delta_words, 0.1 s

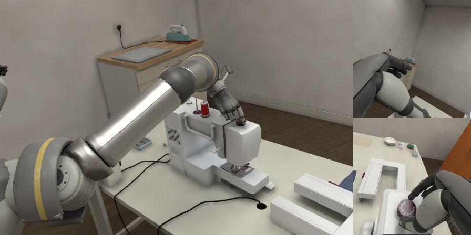R 146 501 959, 36 93 10, 27 0 -96, 19, tips 11 17 104, 14 61 106, 6 38 53, -9 36 47, -18 35 43. L -586 262 971, 84 40 37, 23 35 -91, 81, tips 13 10 103, 18 -89 104, 3 -89 105, -11 -90 102, -24 -88 86. Camera 808, -6 44 90, 99 13 0

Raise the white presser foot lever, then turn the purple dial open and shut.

R left 8 up 23 near 7 tipaway 1 ccw 4 tipright 4 open 7t501494500i500506500m500499503r500500501l500499502 L right 0
